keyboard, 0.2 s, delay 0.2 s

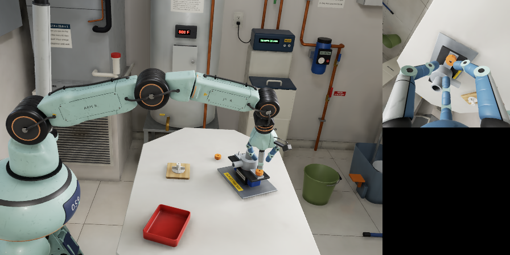R 281 673 1092, 12 96 24, -94 18 -27, 34, tips 0 -25 147, 21 13 147, -22 12 147. Base. Camera 807, 2 45 89, 100 -5 0

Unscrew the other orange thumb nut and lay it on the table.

> f7 j1 x1
